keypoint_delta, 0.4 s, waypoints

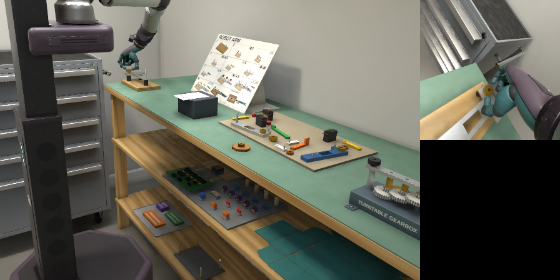R -386 381 1922, 1 100 0, -90 1 43, 22, tips 17 21 107, 17 73 108, 6 44 74, -10 41 65, -21 39 58. Base. Camera 1301, 1 36 93, 100 -4 0

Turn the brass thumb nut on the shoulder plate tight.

R508500495494501502502501498t500500500i500500500m500500500r500498501l500501501
